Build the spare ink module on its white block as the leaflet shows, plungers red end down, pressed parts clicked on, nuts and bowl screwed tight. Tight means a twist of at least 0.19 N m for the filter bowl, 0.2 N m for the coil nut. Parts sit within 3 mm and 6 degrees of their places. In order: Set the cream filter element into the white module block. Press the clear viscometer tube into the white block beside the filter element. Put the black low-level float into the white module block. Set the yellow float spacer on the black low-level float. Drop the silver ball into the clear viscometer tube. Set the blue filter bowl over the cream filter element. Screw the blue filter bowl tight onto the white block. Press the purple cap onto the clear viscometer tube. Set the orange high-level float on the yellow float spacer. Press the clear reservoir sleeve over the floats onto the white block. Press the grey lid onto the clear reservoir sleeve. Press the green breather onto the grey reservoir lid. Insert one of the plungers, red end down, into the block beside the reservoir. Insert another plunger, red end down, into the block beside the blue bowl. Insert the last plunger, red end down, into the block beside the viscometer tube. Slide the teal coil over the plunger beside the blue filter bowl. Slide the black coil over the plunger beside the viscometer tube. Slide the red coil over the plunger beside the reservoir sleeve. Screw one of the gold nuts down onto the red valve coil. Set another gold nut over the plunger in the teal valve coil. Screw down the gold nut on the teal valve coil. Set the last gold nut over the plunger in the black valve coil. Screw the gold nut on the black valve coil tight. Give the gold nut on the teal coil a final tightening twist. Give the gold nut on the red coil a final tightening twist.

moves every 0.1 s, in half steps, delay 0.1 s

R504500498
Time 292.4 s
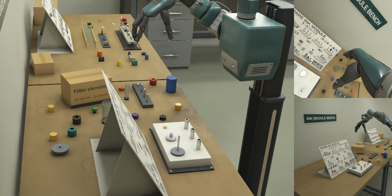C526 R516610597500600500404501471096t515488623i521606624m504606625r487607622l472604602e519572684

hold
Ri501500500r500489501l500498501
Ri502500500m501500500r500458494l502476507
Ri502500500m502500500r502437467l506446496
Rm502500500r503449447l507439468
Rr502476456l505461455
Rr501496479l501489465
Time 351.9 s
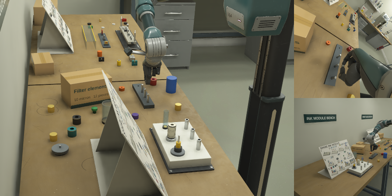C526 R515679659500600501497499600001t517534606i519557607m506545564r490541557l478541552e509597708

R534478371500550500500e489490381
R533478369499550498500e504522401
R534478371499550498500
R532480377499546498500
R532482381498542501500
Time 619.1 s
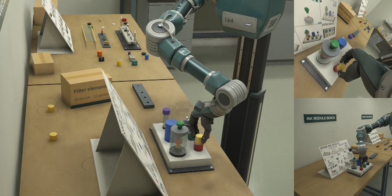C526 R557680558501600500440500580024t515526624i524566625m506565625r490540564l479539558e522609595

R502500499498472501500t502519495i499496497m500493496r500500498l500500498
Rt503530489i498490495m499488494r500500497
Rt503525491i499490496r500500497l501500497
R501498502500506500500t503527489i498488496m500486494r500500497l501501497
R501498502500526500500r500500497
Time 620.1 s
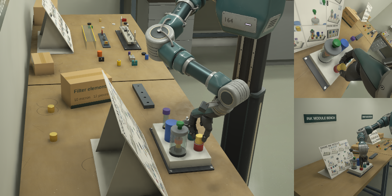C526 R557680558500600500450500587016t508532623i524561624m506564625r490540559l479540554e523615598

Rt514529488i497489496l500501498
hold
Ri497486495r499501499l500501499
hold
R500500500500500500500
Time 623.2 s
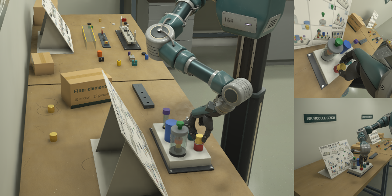C526 R557680558500600500433500574017t511531624i523562624m506564625r490541559l479540554e523613597

R504498503500500500500t510530487i498489496m499483492r500501498
R504498503t512530488l500501499
Ri498491497m499482492l500501499
Ri498490496
hold
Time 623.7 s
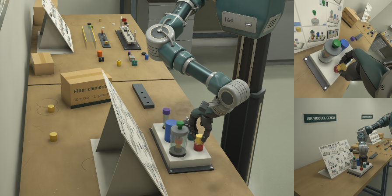C526 R557680558499600500441500581017t510531624i524561624m506564625r490542556l478541551e523613597

Rt511529488m499483492
Rt506514496i499495499m499492497
R505498502t499500500i500500501m499500500
R506498503t500499500i500501500m500501500
R506496503t500498500i500501500m500501500
Ri500502499m500502499
R503496501t500497500i499502500m500503500
R501488502t502495500i499505500m500504500r500498503l500499501
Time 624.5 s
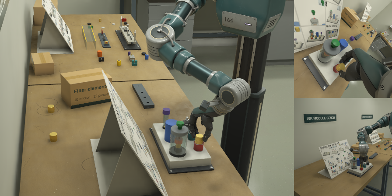C526 R558680558500600500441500581024t510528624i524566625m507568625r490542556l478542551e523613597

R499476503t503498500i499504500m500499500r500498506l501498505e487480498
R488460515t504497500i500504500m499501500e470462500
R473446530i500501500l500499503e451444506
R455436551r500500502l500500502e428422518
R435434570500502500500r500500502e414394530
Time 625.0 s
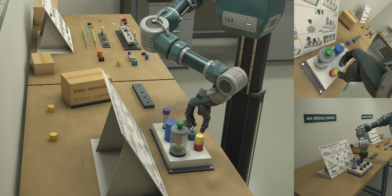C526 R552669564499600499441500581031t514524624i524570625m506570625r490540562l478539556e513602598

R422436584t501500500r500500502l500500502e412372542
R415442592502504499500r500500502e417362557
R413446596502504499500r500500502l500500502
R411448597502504499500r500500502e432398590
R409450593l501500501
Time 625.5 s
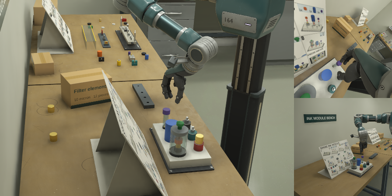C526 R533655585500600499443501582031t515524624i523570625m506570625r490540565l478539558e496577610

R405448586503504501500
R398452581503504501500
R392454573501504502500
R388456566501504502500
R384456559501504502500
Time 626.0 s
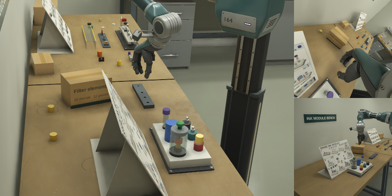C526 R506643606500600499446501584031t515524624i523570625m506570625r490540566l479539559e481562642

R380460550e494486621
R376462543501504502500e502494601
R374462540501504502500e506498588
R373460538501504502500
R373460538
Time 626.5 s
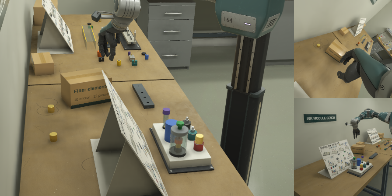C526 R474633618501600499448501586031t515524624i523570625m506570625r490540566l479539559e480560672

R371462539501504502500
R371466539
R368472538502504504500
R372496536
R380528534499502503500
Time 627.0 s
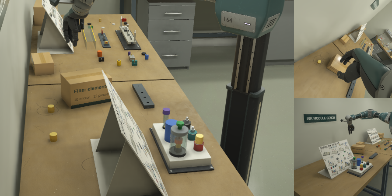C526 R440625628501600500451501587031t515524624i523570625m506570625r490540566l479539559e481561682

R404570528499502503500
R433604519
R464626508502502504500e488550461
R487636500
R499638498e490566460
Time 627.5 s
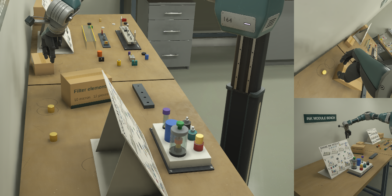C526 R421649634501600500453500588031t515524624i523570625m506570625r490540566l479539559e479569676

R504636498e496570459
R504624498
R502604499
R504576498
R504552500
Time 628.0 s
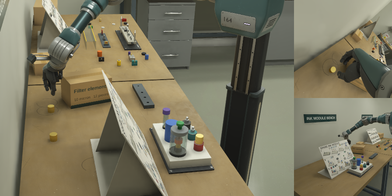C526 R421682634501600500453500588031t515524624i523570625m506570625r490540566l479539559e478586664

R504528500
R504510503
hold
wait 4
R504496498
hold
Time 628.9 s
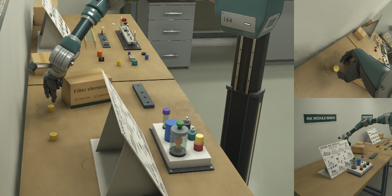C526 R421686634500600500453500588031t515524624i523570625m506570625r490540566l479539559e478589663

hold
R504498500
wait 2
R503506501
R502520499
R499532498
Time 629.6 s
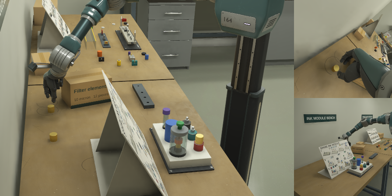C526 R421686633500600500453500588031t515524624i523570625m506570625r490540566l479539559e478589662

R499540498t500499501i500501501m500499500
R500538500t500505501i500495501m500495500
R503528501t500510500i500493500
R504514500t500506500m500495500
Rt500505500m500495500
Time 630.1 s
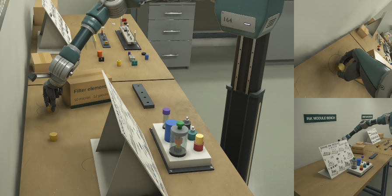C526 R421696633500600500453500588021t515529625i524565626m506566625r490540566l479539559e480596657

Rt501504499i500496499m500498499
Rt501511496i499493498m500496498r500500498l500500498
R503498501t502515495i499492498m500495497r500500497
Rt501512496i499494498m500496498l501500497
Ri499493498m500495498r500500497
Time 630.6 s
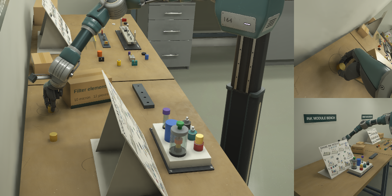C526 R421696633500600500453500588018t515531624i524564625m506564625r490540564l479539557e480596657

R503488501r500500497l501501498
R503474501l500500498
R504448500r500500497l500500498
R511424499
R523398492t501512497i498492498r500500497l500501498
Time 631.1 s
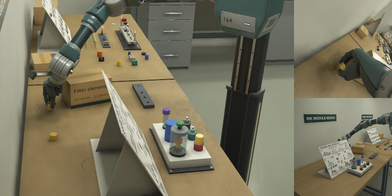C526 R421691633500600500453500588018t515531624i524564625m506564625r491540560l479540554e479593659

R543384484500498500500t501514496m500494498l500501498
R571390471500494500500t501516496i498491498m500493498r499501498
R598410459500492500500t502517495i499490497l500501499e500454534
R619440451500490500500l500501499
R629466445500488500500m500493497r500501499
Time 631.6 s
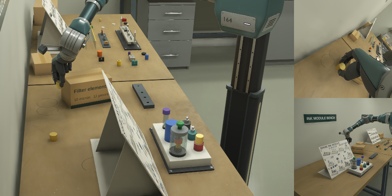C526 R437664626499600499449500586018t515531624i524564626m506564625r490541557l479541552e478576673

R635486442501488497500
R636494441501488497500
R636498441501486497500r500502499
R637498443499486498500
R639496442499486498500e500498419
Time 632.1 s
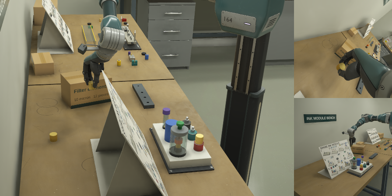C526 R467661613500600500441500580018t515531624i524564625m506564625r490542556l478542551e478576666

R639496442500486500500e506498404
R636496441502486499500
R637498443501486497500e521510394
R636496444499486498500e534496380
R636496444499486498500e544492375
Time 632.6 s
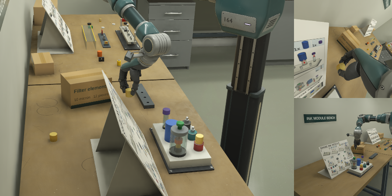C526 R501660598500600500431500572018t515531624i524564625m506564625r490543556l478542551e480578641

R636496444499488498500
R634498445499488498500
R624502448499490498500
R613510453500492500500
R597520460500494500500e585472405
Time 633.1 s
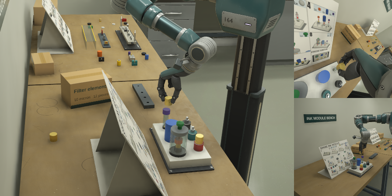C526 R535659584500600499423501564018t515531624i524564625m506564625r490543556l478542551e495580611

R581530466499494498500
R557536474
R538544487
R517540493500500500500
R508530498e508534498
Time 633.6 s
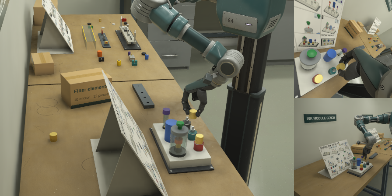C526 R553668576501600499421501561018t515531624i524564625m506564625r490543556l478542551e512582595

R503516501e497528506
Re496512505
R503500501
hold
hold
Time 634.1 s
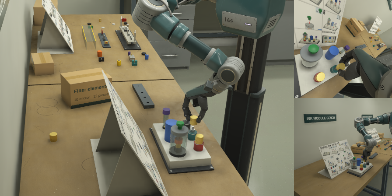C526 R554672576501600499421501561018t515531624i524564625m506564625r490543556l478542551e513586595

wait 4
R501500502
hold
hold
R503500501
R503504501
R503508501500500504500
R503510501
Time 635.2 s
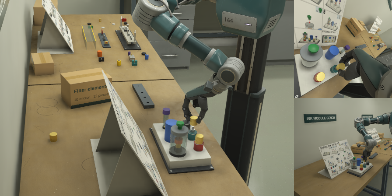C526 R554673576500600499421501561018t515531624i524564625m506564625r490543556l478542551e513587595

R503510501501500506500
R501510502
R501510502
R503510501
R503508501
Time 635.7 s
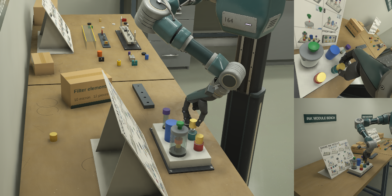C526 R554676576497600500421498561018t515531624i524564625m506564625r490543556l478542551e515589594

R503508501
R503510501
R503510501
R501508502
R500508500
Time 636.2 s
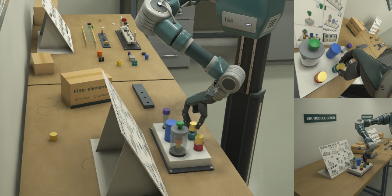C526 R554678576497600500421498561018t515531624i524564625m506564625r490543556l478542551e515590593

R501510502
R501510502
R501498502
hold
hold
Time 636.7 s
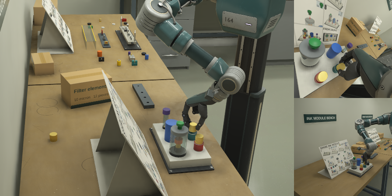C526 R554679576497600500421498561018t515531624i524563625m506563625r490543556l478542551e515591593

hold
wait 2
R500498500500542496500t503518494i498490497
R500498500499586494500t503519493i497489496m500493497
R497500499500610496500
R498500501499612498500t503520493
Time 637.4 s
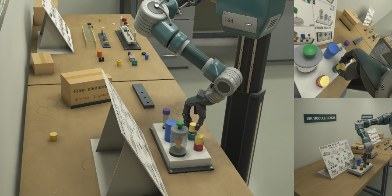C526 R554679576500600500450500586018t515530624i524563625m507563625r490543556l478542551e511595598

R500498500499612498500
R501498502499610498500
R501498502500610500500
R501498502498612501500
R501498502498612501500
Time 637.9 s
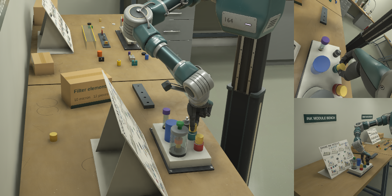C526 R553679576500600500535500594018t515530624i523563625m507563625r490543556l478542551e502600608

R499498503499612498500
R499500503499610498500e448500589
R501500502497610499500
R501498502498612501500
R501500502498610501500t504515496i499492498m499494498
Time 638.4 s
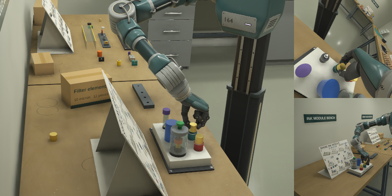C526 R553679576500600500599500514018t514531624i523563625m507564625r490543556l478542551e486601634

R501500502500600500500t501505499i500497499m500498499
R502500504499590498500t500499500i499500500m501500500e485506565
R504500503497560499500t499498500i499500500m501501500e499540562
R503500501497504499500t500497500i499501500m500501500
R502502499498454501500t500497500i500501500m500501500
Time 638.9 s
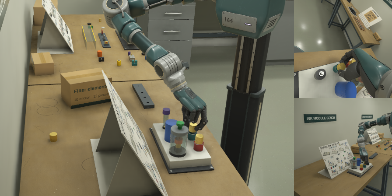C526 R553679576500600500584500446021t514530624i523566626m507566625r490543556l478542551e483603647

R503502496499428503500t500498500i500501499m500500499
R504502498501408502500m500500499
R503500501500390500500
R504498500500378500500
R504498500500376500500
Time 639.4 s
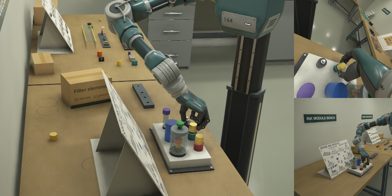C526 R553680576500600500598500519025t514527624i523567625m507568625r490543556l478542551e489605630

R504498498501376502500i500499500
R504500500501376502500t501499500i500500501r500498504l500498504
R504500500501374502500m500500501l500499503
R504500500499374503500t501499500i501501500r500498507l500498506
R504500498499376503500e558466426
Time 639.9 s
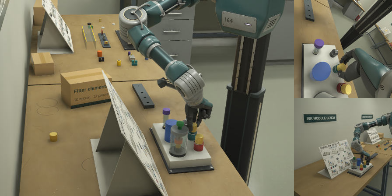C526 R553679576501600500527500596026t515526624i523568626m507568625r490541559l478540554e504602607

R502500499499376503500r500499504l501499504
R502500499499376503500r500500502
R503500501501376502500t500501500i500499500m500498500r500500503l501500502
R504500503501376502500t500504500i500496500m499495500
R504500503501382502500m500495500l500500501
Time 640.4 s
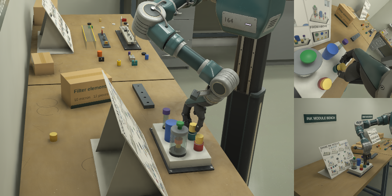C526 R553680576500600500434500575026t515526624i524568625m507568625r490540565l479539559e512594596

R504498503500422500500t500504500i500496500m500495500
R503498501500468500500t500498500i500496500m500500499
R502500499t500502500i499499500m500498499
Rt501511497i499496499m500494498r500500498l500500498
Rt502519495i499494498m499491497r500500497l501500497
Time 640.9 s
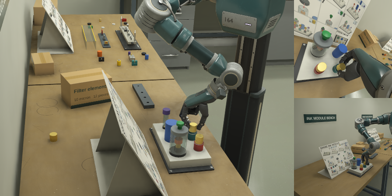C526 R553679576500600500404500527021t515527624i524564625m506564625r490541566l479539560e515588593

Rt502520493i499492497m499490496
R502500499500522500500i499491497m499489496r500500497l501501497
R502500499500568500500t501519494m500489496r500500497
R500500500500606500500i498491497l500500498
R500500500500622500500r500500497l500500498
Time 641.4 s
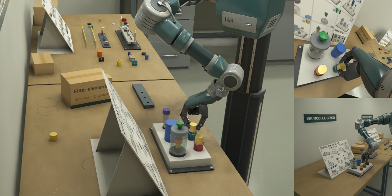C526 R554680576500600500417500555017t515531624i524563625m506563625r490540561l479540555e514593595

R501500502500624500500e471532531
R501500502498624501500t503519494r500500497l500501498
R501500502497624499500
R501500502499622498500
R501500502499622498500r499501498l500501498
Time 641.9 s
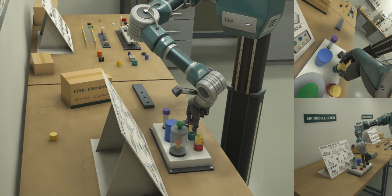C526 R553680576500600500501500600018t514530624i523563625m506563625r491540558l479540553e506599603

R501500502500622500500
R499500503500624500500
R499500503498624501500r500502499
R499500503498622501500
R501500502498620501500
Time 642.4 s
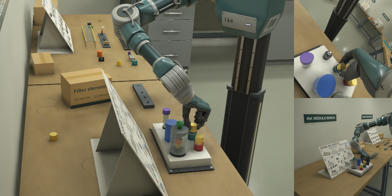C526 R553680576499600501594500535017t514531624i523563625m506563626r490542556l478541551e489604630

R501500502497614499500t502511497i499495499m500493497
R502500504497604499500t500502500i500499500m500498500r500499500e477500580
R504500503498594501500t500499500i500500499m500501500e491534586
R504500503498548501500t500498500i500501500
R501500502498480501500t500498500i500501500m500501500e500496491
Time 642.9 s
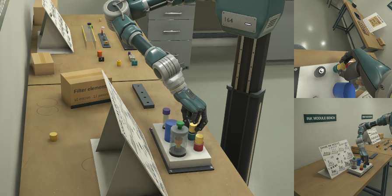C526 R553680576500600501587500451020t514530624i524565625m506565626r490542556l478541551e484606647

R502500499499430503500t500497500i500502500m500501499
R504502498499404503500
R504500500500388500500i499500499
R504498500500378500500
R504498500500374500500
